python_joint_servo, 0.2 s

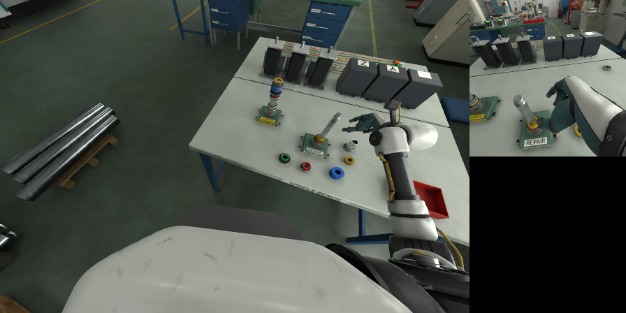R joints 9 44 100 41 -54 60, 548 -417 204, 40 51 -76, 79 -62 0, 32, tips 15 14 124, 15 80 126, 7 44 74, -10 40 66, -21 39 59. Torso joints 462. Base. Camera 57 2 698, 50 6 -86, 11 -99 0
arm.servo_j([0.165, 0.770, 1.746, 0.717, -0.951, 1.051])
arm.gripper.move(0.032)
arm.move_thumb(0.015, 0.014, 0.124)
arm.move_index(0.015, 0.080, 0.126)
arm.move_middle(0.007, 0.044, 0.074)
arm.move_ring(-0.010, 0.040, 0.066)
arm.move_little(-0.021, 0.039, 0.059)
torso.move(0.462)
base.move(0.000, 0.000, 0.000)

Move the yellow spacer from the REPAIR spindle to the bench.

arm.servo_j([0.136, 0.718, 1.686, 0.712, -0.881, 0.967])
arm.move_little(-0.021, 0.040, 0.059)
